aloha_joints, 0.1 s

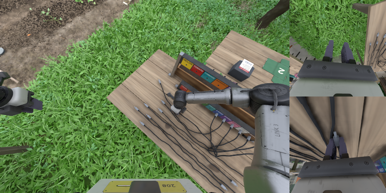R joints 77 39 -123 105 74 -67 31, 384 -231 21, -19 -17 -97, 67 -74 -1, 12. L joints 106 94 -99 128 93 -96 55, 330 451 333, 0 0 -100, 34 -94 0, 25. Torso joints 418. Base. Head 0 69. Camera 216 0 741, 36 0 -93, 0 -100 0
[1.849, 1.639, -1.736, 2.243, 1.629, -1.670, 0.957, 0.27, 1.338, 0.676, -2.146, 1.839, 1.300, -1.164, 0.540, 0.13, 0.418, 0.000, 0.000, 0.000, 0.001, 1.200]

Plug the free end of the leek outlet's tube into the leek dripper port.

[1.850, 1.638, -1.736, 2.243, 1.629, -1.670, 0.958, 0.27, 1.368, 0.694, -2.137, 1.873, 1.311, -1.192, 0.554, 0.00, 0.418, 0.000, 0.000, 0.000, -0.001, 1.199]
